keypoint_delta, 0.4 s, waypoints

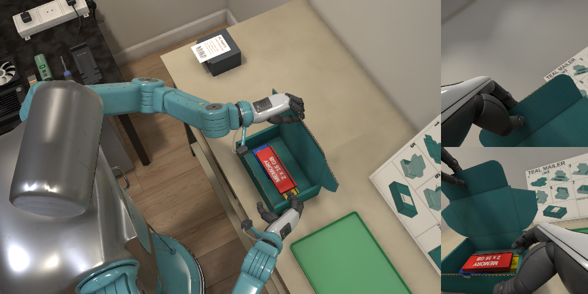R 86 1118 410, -22 57 79, 96 -1 28, 69, tips 15 5 125, 21 89 126, 5 88 125. L 143 949 576, 68 72 14, -66 68 -32, 0, tips 16 -39 123, 21 -52 125, 7 -51 125. Base. Camera 1209, -5 89 46, 100 6 0

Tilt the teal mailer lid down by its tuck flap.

R501502500494501498503502501t500500500i500500500m497502500 L468537484542450522534442518t505464480i497525486m499512493 B500500500
